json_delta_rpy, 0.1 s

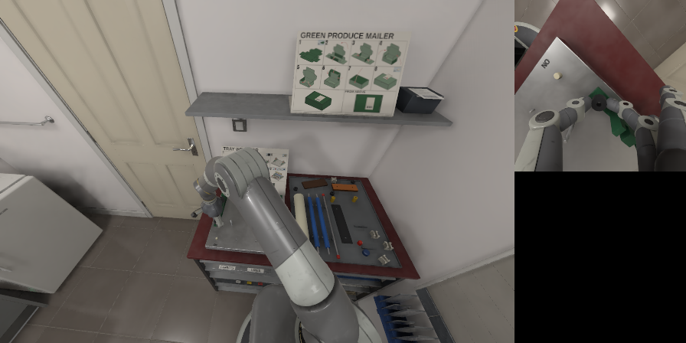R 480 431 66, -2 0 -100, 74 67 -1, 23, tips 0 -26 175, 30 107 171, 0 20 177, -30 101 174. Base. Camera 22 165 892, 72 7 -69, 10 -99 0

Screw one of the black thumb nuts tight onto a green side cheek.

{"arm": {"grip": 0.16}}
